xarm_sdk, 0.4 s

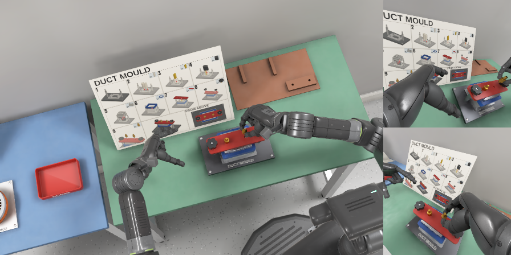R 446 -39 155, 9 49 -87, 99 -11 4, 3, tips 15 33 124, 18 57 126, 7 45 63, -10 43 56, -22 42 51. L 531 165 141, -26 -70 -67, -94 34 0, 96, tips 15 11 123, 24 -102 125, 6 -105 125, -10 -40 66, -21 -39 59. Base. Camera 27 275 1641, 33 -11 -94, -56 -82 -10
right.set_servo_cartesian([445.8, -38.6, 155.1, 177.4, -29.8, 85.1])
right.set_gripper_position(29)
right.move_thumb(15.3, 32.9, 123.7)
right.move_index(18.4, 57.3, 125.7)
right.move_middle(6.6, 44.9, 62.9)
right.move_ring(-10.3, 42.7, 56.0)
right.move_little(-22.1, 42.0, 50.9)
left.set_servo_cartesian([530.8, 165.0, 140.8, 179.8, -47.9, -109.9])
left.set_gripper_position(850)
left.move_thumb(15.0, 10.9, 123.4)
left.move_index(23.8, -102.4, 125.4)
left.move_middle(6.0, -105.2, 125.1)
left.move_ring(-9.8, -40.1, 66.0)
left.move_little(-20.9, -38.9, 59.5)
base.move(0.0, 0.0, 0.0)

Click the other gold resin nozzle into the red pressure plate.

right.set_servo_cartesian([444.4, -36.9, 133.7, 177.6, -29.9, 85.0])
right.set_gripper_position(0)
right.move_thumb(17.1, 39.8, 121.7)
right.move_index(17.6, 48.4, 122.7)
right.move_middle(6.6, 45.0, 62.8)
right.move_ring(-10.6, 42.1, 55.9)
right.move_little(-21.7, 42.0, 50.7)
left.set_servo_cartesian([530.7, 163.8, 141.3, 179.8, -47.7, -109.9])
left.set_gripper_position(846)
left.move_thumb(15.0, 10.5, 124.1)
left.move_index(23.2, -103.8, 124.6)
left.move_ring(-9.8, -40.1, 65.6)
left.move_little(-20.6, -38.9, 59.5)
base.move(0.0, 0.2, 0.0)
